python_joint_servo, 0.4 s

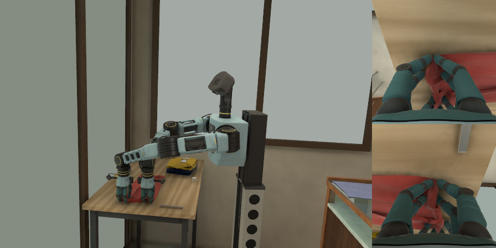R joints 84 -11 -111 62 94 -76 -8, 442 81 817, -2 -11 -99, 16 98 -11, 4, tips 19 -8 132, 19 12 131, -19 7 131, -19 -22 131. L joints 85 12 -111 56 -76 65 -57, 566 68 818, -1 -11 -99, -16 -98 11, 1, tips 18 6 133, 19 -11 133, -19 -28 131, -19 23 131. Torso joints 688. Base. Camera 345 1494 1450, -6 -99 -16, -100 5 4
right.servo_j([1.470, -0.185, -1.939, 1.077, 1.635, -1.329, -0.140])
right.gripper.move(0.004)
right.move_thumb(0.019, -0.008, 0.132)
right.move_index(0.019, 0.012, 0.131)
right.move_middle(-0.019, 0.007, 0.131)
right.move_ring(-0.019, -0.022, 0.131)
left.servo_j([1.486, 0.209, -1.940, 0.984, -1.330, 1.137, -1.000])
left.gripper.move(0.001)
left.move_thumb(0.018, 0.006, 0.133)
left.move_index(0.019, -0.011, 0.133)
left.move_middle(-0.019, -0.028, 0.131)
left.move_ring(-0.019, 0.023, 0.131)
torso.move(0.688)
base.move(0.000, 0.000, 0.000)

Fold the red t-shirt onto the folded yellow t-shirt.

right.servo_j([1.468, -0.185, -1.943, 1.076, 1.633, -1.329, -0.140])
right.gripper.move(0.000)
right.move_thumb(0.019, 0.003, 0.127)
right.move_index(0.019, -0.003, 0.124)
right.move_middle(-0.019, -0.010, 0.124)
right.move_ring(-0.019, -0.006, 0.126)
left.servo_j([1.476, 0.205, -1.937, 0.974, -1.327, 1.130, -1.008])
left.gripper.move(0.000)
left.move_thumb(0.018, -0.023, 0.113)
left.move_index(0.019, 0.031, 0.103)
left.move_middle(-0.019, 0.012, 0.114)
left.move_ring(-0.019, -0.016, 0.112)
